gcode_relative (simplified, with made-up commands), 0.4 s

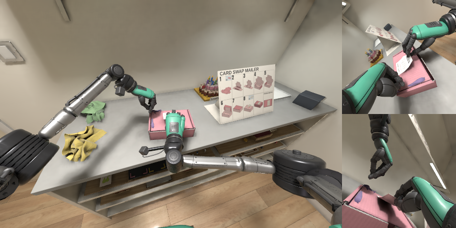R 539 -55 120, 82 -11 -57, 56 -7 82, 0, tips 15 41 124, 22 51 125, 4 54 125, -13 47 121, -27 51 109. L 603 48 128, 1 -3 -100, -17 98 -3, 0, tips 14 -52 120, 22 -47 124, 3 -49 124, -13 -51 121, -28 -53 109. Base. Head -6 33. Camera 149 -9 491, 75 -8 -66, -10 -99 1

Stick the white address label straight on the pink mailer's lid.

T1 G91 G1 X-4.6 Y3.1 Z-14.3 A0.0 B0.0 C-1.4 S0.0
T2 M100 (thumb) -0.3 0.4 1.2
T2 M100 (index) -0.1 -0.9 0.6
